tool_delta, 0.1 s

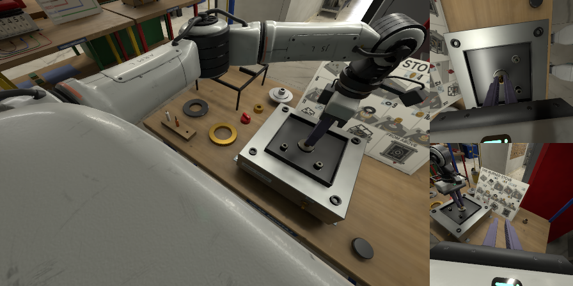R 504 188 15, 16 56 81, 98 0 -19, 19. L 282 374 288, 0 100 -1, -60 -1 -80, 13. Base. Camera 1301, 0 81 59, 100 0 0

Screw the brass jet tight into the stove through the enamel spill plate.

R500500500 L499498500500500552487 B500500500
